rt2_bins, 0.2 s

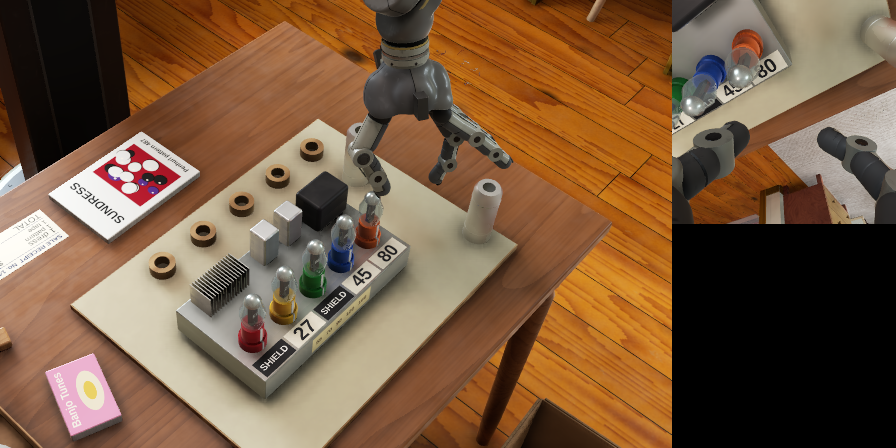R 746 152 216, 27 -3 -96, 36 93 7, 56, tips 0 -41 176, 30 124 157, 0 38 178, -30 125 156. Camera 1353 -515 1131, -49 44 -75, 60 79 7

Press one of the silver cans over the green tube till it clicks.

0 126 171 124 120 117 147 161 128 128 128 128 128 128 128 128 128 128 128 128
